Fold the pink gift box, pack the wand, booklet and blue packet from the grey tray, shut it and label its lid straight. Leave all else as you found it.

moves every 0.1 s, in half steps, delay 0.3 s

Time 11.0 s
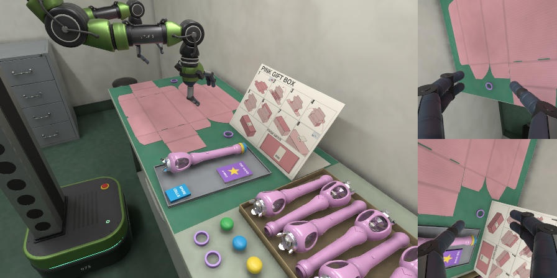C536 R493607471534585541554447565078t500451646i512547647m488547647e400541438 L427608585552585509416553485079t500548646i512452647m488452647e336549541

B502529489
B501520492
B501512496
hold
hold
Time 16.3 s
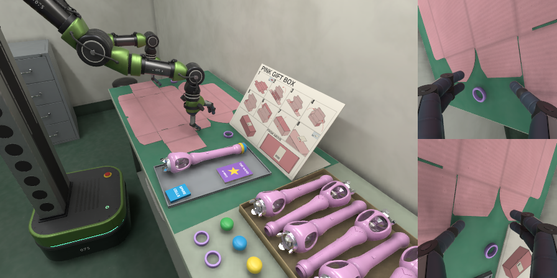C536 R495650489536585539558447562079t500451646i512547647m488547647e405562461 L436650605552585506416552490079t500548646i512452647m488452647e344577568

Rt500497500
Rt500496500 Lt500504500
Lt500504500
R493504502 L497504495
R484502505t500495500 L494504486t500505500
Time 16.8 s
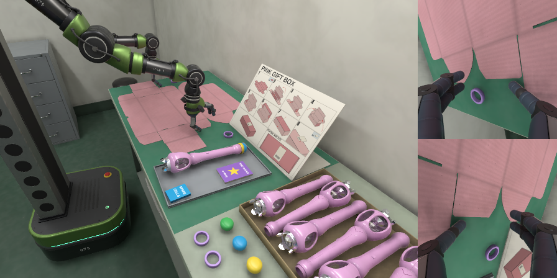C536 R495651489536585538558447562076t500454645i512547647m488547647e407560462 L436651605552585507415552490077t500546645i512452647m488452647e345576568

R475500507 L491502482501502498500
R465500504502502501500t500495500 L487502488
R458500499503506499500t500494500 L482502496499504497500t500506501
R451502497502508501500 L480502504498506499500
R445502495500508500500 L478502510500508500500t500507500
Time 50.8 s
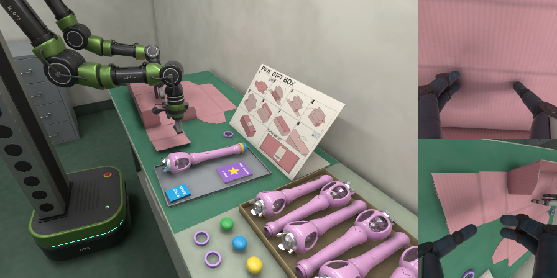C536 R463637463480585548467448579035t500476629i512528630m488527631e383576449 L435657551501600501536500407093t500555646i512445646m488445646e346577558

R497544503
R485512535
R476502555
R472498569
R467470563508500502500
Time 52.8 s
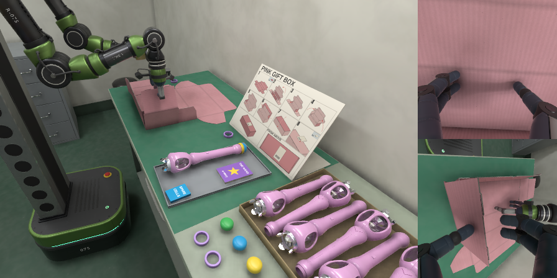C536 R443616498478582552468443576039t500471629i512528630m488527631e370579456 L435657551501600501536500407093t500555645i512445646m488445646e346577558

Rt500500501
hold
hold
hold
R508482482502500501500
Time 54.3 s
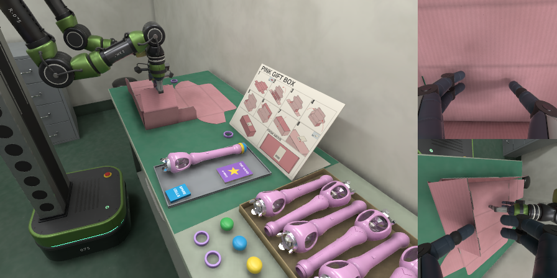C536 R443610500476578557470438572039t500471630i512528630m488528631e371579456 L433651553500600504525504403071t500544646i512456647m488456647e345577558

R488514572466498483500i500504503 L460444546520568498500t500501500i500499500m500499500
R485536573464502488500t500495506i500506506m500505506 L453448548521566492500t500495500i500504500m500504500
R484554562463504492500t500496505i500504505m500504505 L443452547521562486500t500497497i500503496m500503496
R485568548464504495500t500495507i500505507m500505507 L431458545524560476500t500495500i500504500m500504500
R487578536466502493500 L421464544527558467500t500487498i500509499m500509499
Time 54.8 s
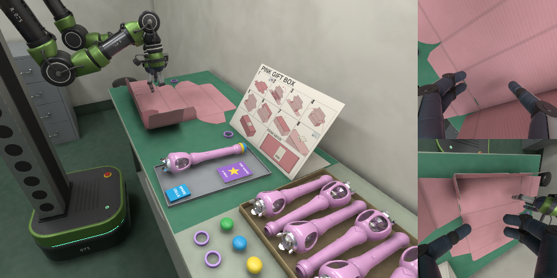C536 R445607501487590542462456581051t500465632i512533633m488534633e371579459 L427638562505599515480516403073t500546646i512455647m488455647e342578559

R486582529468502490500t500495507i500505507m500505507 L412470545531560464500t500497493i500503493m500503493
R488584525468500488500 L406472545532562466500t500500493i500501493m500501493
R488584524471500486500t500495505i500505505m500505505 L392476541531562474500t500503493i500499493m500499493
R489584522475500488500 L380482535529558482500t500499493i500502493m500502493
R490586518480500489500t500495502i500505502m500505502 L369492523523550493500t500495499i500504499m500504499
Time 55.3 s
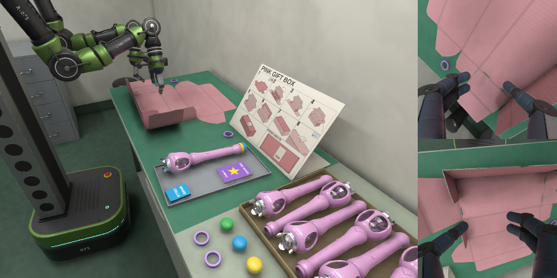C536 R443620511492598519462480590065t500458641i512541642m488541642e371578466 L415629572530592525447538424053t500535643i512464644m488464644e323582556

R491586514485500493500t500497500i500502500m500502500 L364500513516538501500t500498496i500502496m500502496
R493588508t500495500i500505500m500505500 L365512503507524511500t500497499i500502499m500502499
R494588506t500495500 L373526497498508518500t500491497i500506498m500506498
R496588505i500505500m500505500 L403552488491484522500t500495496i500505496m500505496
R499586504 L438578482489462522500t500492497i500509497m500509497
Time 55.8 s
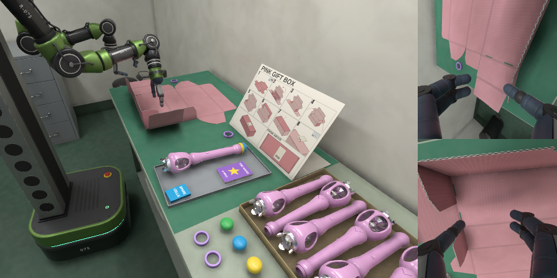C536 R441638515499600501461499592079t500451646i512548647m488548647e371577471 L392626579551583524430556456051t500534635i512466636m488466636e294580548

R497576501 L472606483491456514500t500494498i500507498m500507498
R498562499 L489622488494462506500t500491497i500500498m500500498
R498538499 L496620494497476501500t500488494i500504497m500504497
L497606497t500498499i500503499m500503499
Rm500500501 L500572500t500498499i500506499m500506499
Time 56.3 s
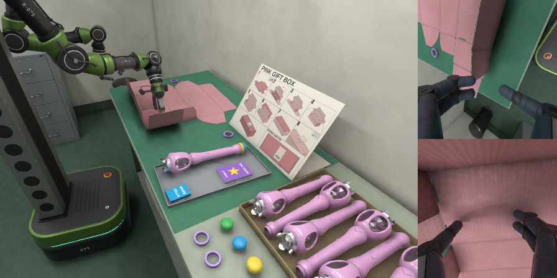C536 R440655516499600499462500592089t500447646i512553646m488553647e374575475 L373637577538589524428545447033t500525630i512475631m488475631e284576543

Ri500501501 Lt500505503i500499501m500499501
L504514501t500505502i500500501m500500501
hold
Ri500502501 Li500500501m500500501
Ri500502502 L504500499
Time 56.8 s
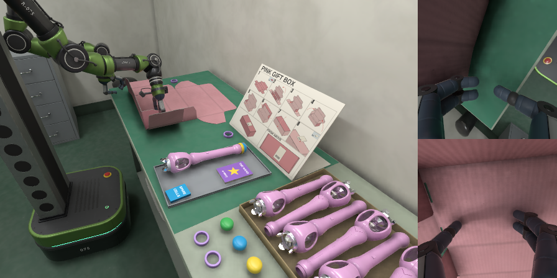C536 R440657516500600501461499592089t500446645i512552646m488552646e375574476 L372656577535590527434544439022t500519627i512479629m488479629e286577545

Rm500501502 L510500509498500499500
L521500528496502499500
Rt500501501 L533500542493502496500t500501500i500499500m500499500
Ri500503501 L542500545491502495500
Rt500501501 L551500537487504494500t500503500i500497500m500497500
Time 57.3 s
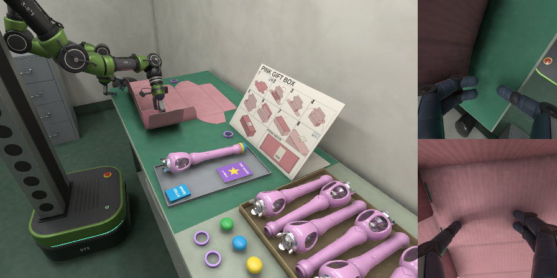C536 R440656516500600501461499592089t500446645i512552646m488552647e375574475 L373657577535590527434544439028t500523629i512478631m488478631e287577545

L560500523482506492500i500497500
L564498510477510493500t500504500i500494500m500495500
Ri500504501m500502501 L566498498477518493500i500494500
Rm500502500 L567494488480526496500t500505500i500491500m500495500
L567494481488530498500i500492500
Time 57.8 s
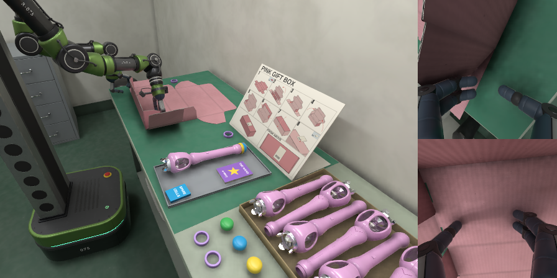C536 R441656516500600501461499592089t500446645i512552647m488552647e375574475 L382657584540590518434542437033t500526629i512476631m488476631e297580545

Ri500504500 L559490475499532502500t500506502i500491501m500495501
L548488467512532508500i500493501
Rt500501500 L533484462524528516500t500501500i500497500m500498500
R497530497498500499500 L526482458532522519500
L520482458531516516500t500499500i500504500m500501500
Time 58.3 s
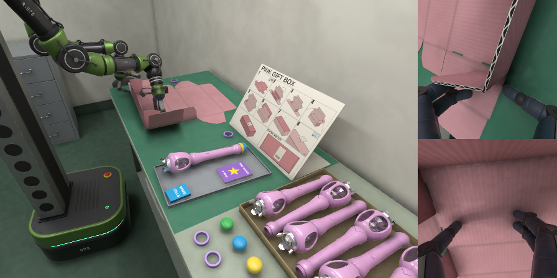C536 R441656516500600501461499592089t500446646i512552647m488553647e375574475 L394655581543590503425538446048t500532630i512465631m488469631e308582551

Ri500505501 L515488459522508511500t500493498i500509499m500505499
Rt500502501 L512492462t500484493i500515496m500511496
L508496467t500478489i500518494m500515494
L507496471
L506496475t500485493i500513496m500512496
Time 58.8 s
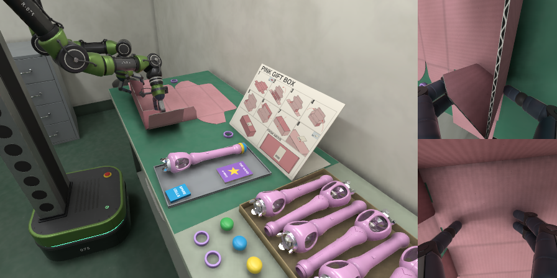C536 R441657516500600501461499592089t500446645i512552646m488553646e375574475 L398652573535593514415538464045t500531630i512468631m488470631e310582554

L505496478498500499500t500489497i500510498m500509498
L504496480t500493500i500507500m500507500
Rt500501501 L505496485
L504496487t500495501i500504501m500504501
L504496489i500505500m500503501
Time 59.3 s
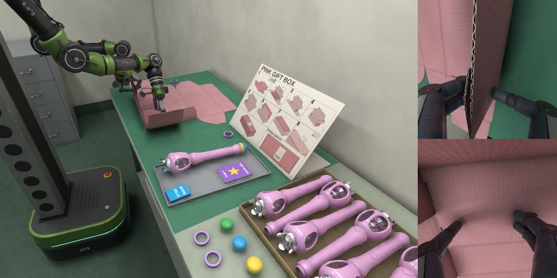C536 R441656516500600501462499593089t500446645i512552646m488553647e375574476 L397652567534593515414537464007t500512622i512488625m488488624e310582554

R494530494 L502498488t500496501
Rt500502501i500506500 Lt500498501i500504499
L503500490t500500503i500503500m500502500
Lt500502503i500502500m500501500
Rm500502500 Lt500502503i500501500
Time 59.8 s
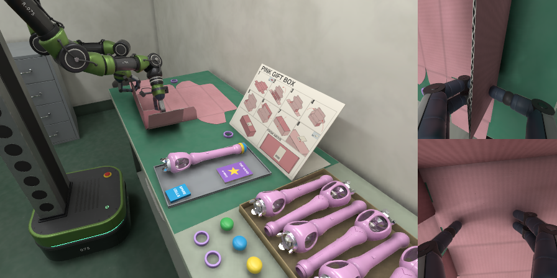C536 R441656517500600501462499593089t500446645i512552647m488552647e375574476 L397651566534593515415537464003t500510625i512489629m488491627e309582554

Lt500502502m500499500
Rt500501501 Li500501500m500499501
Lt500501500i500499500m500498501
Ri500505501 Lm500498502
Rm500501501 L502494501
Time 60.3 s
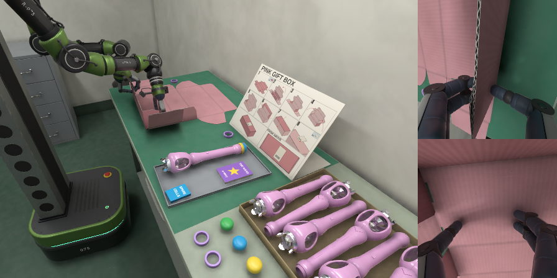C536 R441656516500600501462500593089t500447646i512553646m488553646e375574476 L397650565535593514414537464007t500513629i512488630m488490628e309582554

L503458499501500498500i500501500m500501500
Rt500500501 L504416499501500492500t500501500i500499500m500500499
L507384504503506476500t500502500i500498500m500498499
L512376514508516463500t500501500i500499500m500499499
L524394535514536463500t500501500i500499500m500498500
Rm500501500 L538418552520556469500t500504500i500496500m500496500
L549446564524568483500t500511500i500488500m500488501
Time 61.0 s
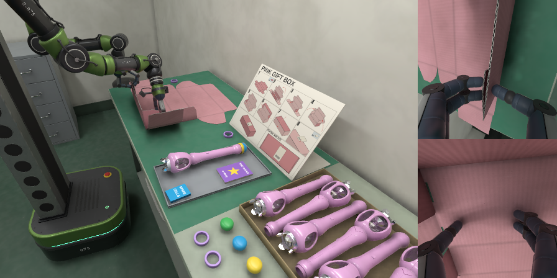C536 R441656516500600501462500593089t500447646i512553647m488553647e375574476 L398640564539591514416541465011t500515629i512486630m488488629e306582554

L551466569526574498500t500504500i500496500m500495501
Rt500499500 L553482570524574510500t500508500i500491500m500490501
L556492568521572521500t500504500i500496500m500495501
Rm500500501 L556504568514570530500t500506500i500494500m500493501
L558514567508566534500t500503500
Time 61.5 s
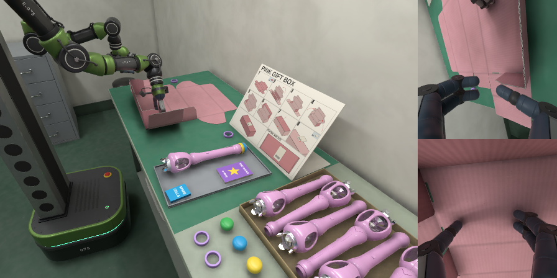C536 R441656516500600501462500593089t500447646i512553647m488553647e375574476 L405623574559580506419559500027t500523629i512478630m488480630e304582552

Rt500499500 L559528565499564537500
L558538563495562536500
L556550560493562527500
Rm500501500 L555560557497566516500
L555572557498568506500
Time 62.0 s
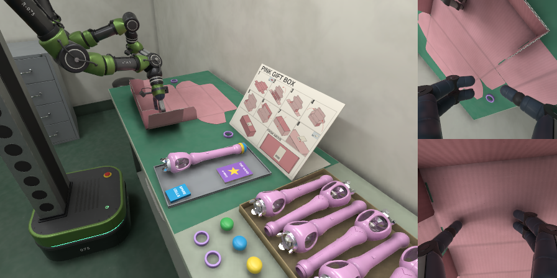C536 R441656516500600501462499593089t500446646i512552647m488553647e375574476 L416625587542590488422543545039t500529629i512473630m488473631e326581559

Ri500506500 L554584555498568499500
L547600549499560497500
L540612540499550497500
Rm500500501 L526610525501532498500
Rm500500501 L515594513
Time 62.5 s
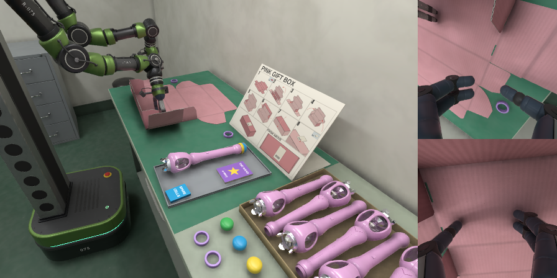C536 R441656516500600501462499593089t500446645i512553647m488553647e375574475 L427637598521593470445537575039t500529629i512472630m488472631e346576568

L506564502503506497500
hold
hold
L501504498
L501502498500500500500
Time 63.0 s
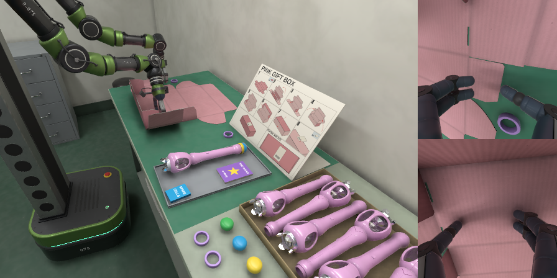C536 R441656516500600501462499593089t500446645i512553646m488553647e375574475 L432657604514593465464538585039t500529629i512472630m488472631e357570574

hold
Ri500507501
L504500493
L510500482
L512500476
hold
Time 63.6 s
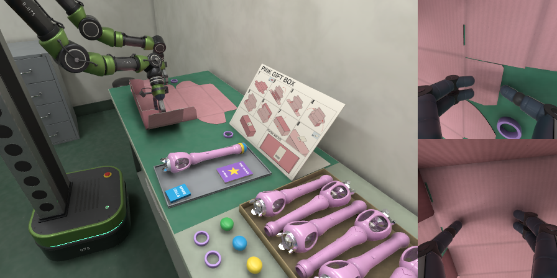C536 R441656516500600501462499593089t500446645i512553647m488553647e375574475 L431658604515593466464537586039t500529629i512472630m488472631e356570574

Rt500499501m500499500 L506500489
Ri500507500 L504496493498500499500
Rm500500499 L504488495494500498500t500496499
L504478495492500498500t500495499
Ri500508500 L504468493489500494500t500493499
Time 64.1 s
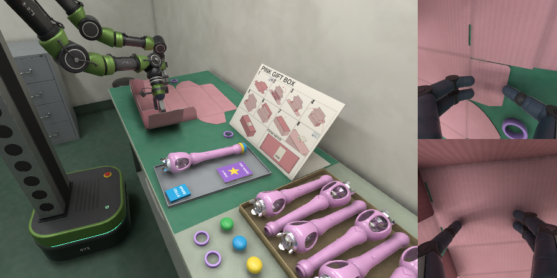C536 R441656517500600501462499593089t500446645i512552647m488552647e375574475 L433658601515593466464537586043t500532630i512472630m488472631e357570573

L506458489487500494500
Rm500500501 L507454485485500493500t500492498
L509452478483500493500t500492498
L513454473483500493500t500492498
Ri500509501 L515460465483500495500t500493498
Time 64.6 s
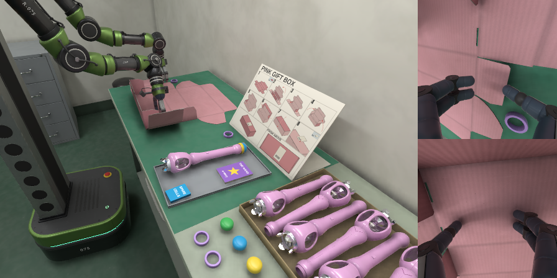C536 R441656517500600500462500593089t500446646i512552646m488552646e375574476 L433652601517591461465543583042t500532630i512472630m488472631e355571573

L512466476487500496500t500494499
L503470499t500497500
R494530494 L487512534506500502500t500500501
Rt500499500 L475580565518500508500t500504502
Ri500508500 L473614565524500512500t500505501
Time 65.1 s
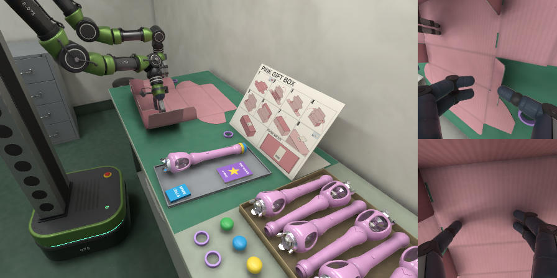C536 R441656516500600501462499593089t500446646i512553647m488553647e375574476 L435643596520586453467551579034t500524628i512472630m488472631e353572573

L484592537518500508500t500504501
L499548502511500504500
L511516472
L518504457t500501500
L520502452
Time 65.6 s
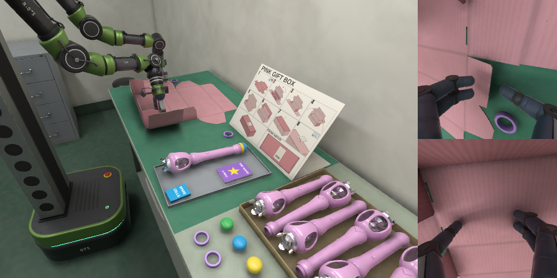C536 R441656516500600501462499593089t500446645i512553647m488553647e375574475 L431656606516591461465542583038t500528629i512472630m488472631e356570576

L519494460500500500500
L512484475498500499500
L511468480496500499500
L512450475
Rt500499500 L520444458
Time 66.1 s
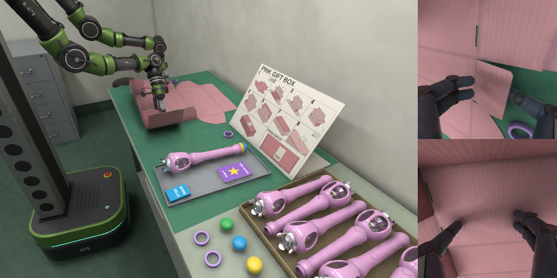C536 R441656516500600501462499593089t500446645i512553647m488553647e375574476 L434657598516591463464541584039t500529629i512472630m488472631e357571573

L525446443
Ri500509500 L530460432
Rt500499501 L533476424t500499500
L535496423
L532516426
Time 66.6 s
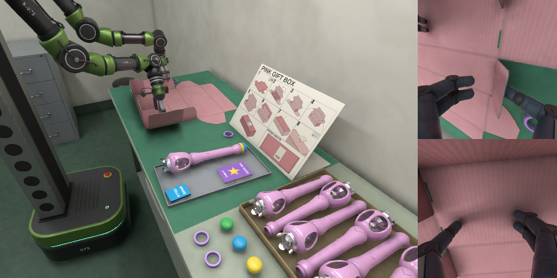C536 R441656516500600501462499593089t500446645i512553647m488553647e375574475 L437647591517591461465542584040t500529630i512472630m488472631e355572570

L530532434
L524546445
L518546457t500499500
Rm500499500 L514542471
L507532483
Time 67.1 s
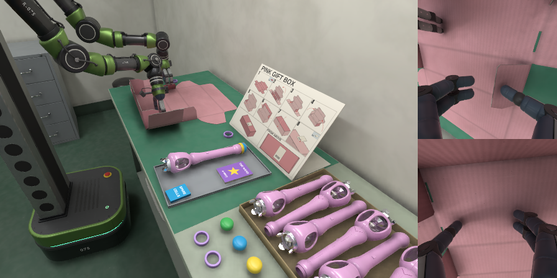C536 R441656516500600501462499593089t500446646i512553647m488553647e375574476 L443648577516591461465542584039t500529630i512472630m488472631e358571565

hold
hold
hold
L501502498
hold
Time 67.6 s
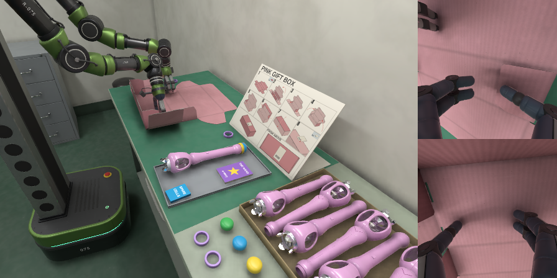C536 R441656516500600501462499593089t500446646i512553647m488553646e375574476 L445655572516591461465542583039t500528630i512472630m488472631e362569564

hold
Rt500498501m500498501 Lt500501500
hold
Rt500498500 L504504499
hold
hold
Ri500510499
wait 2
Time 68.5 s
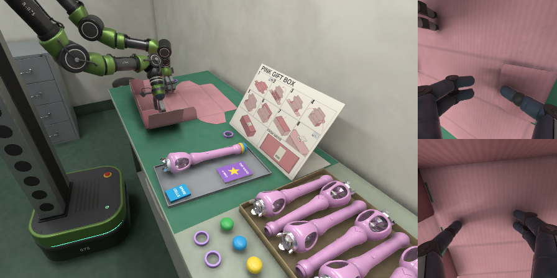C536 R441656516500600501462499593089t500446646i512553647m488553647e375574476 L445655572517591461465542584039t500528629i512472630m488472631e363569564

L503460499t500502501
Ri500498500m500499501 L502416501
Rt500501501i500498501 L495380509t500501500
Rt500506501i500494501m500497501 L483376522
Rt500510501i500492502m500494502 L457406549501500503500t500499500
L438444577503500503500
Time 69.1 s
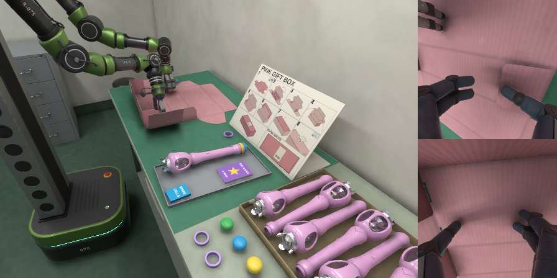C536 R441657517501600501462499593095t500445645i512561646m488552646e375574476 L445651572517591461465542584040t500529630i512472630m488472631e361570563

Rt500509501m500495502 L421478597505500504500
Rt500508501i500492501m500495501 L414498605
L412508606
L410516606
Rt500507501i500493501 L406522602498500499500
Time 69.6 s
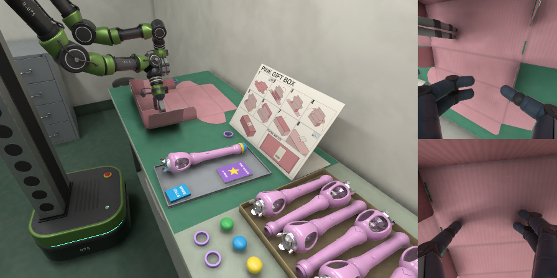C536 R441657517501600501462499593094t500446645i512561646m488553646e375574476 L437633582516591463464541584039t500529630i512472630m488472631e352574565

Rt500506501m500496501 L403528599492500498500
Rt500505501i500494501m500497501 L402532597487500494500
Ri500495501 L401536594485500493500
Rt500504501m500498501 L402542590483500493500
L407554586483500493500
